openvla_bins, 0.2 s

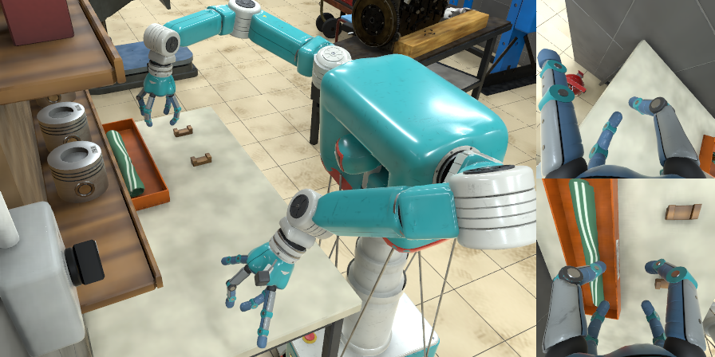R -300 -170 1336, -16 82 54, 93 31 -19, 73, tips 0 -43 123, 43 0 123, 0 43 123, -43 0 123. L -52 220 858, -60 75 27, -71 -34 -62, 17, tips 0 15 123, 95 0 109, 0 -16 123, -96 0 109. Base. Camera 814, 1 -80 -60

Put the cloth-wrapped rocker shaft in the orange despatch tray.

done
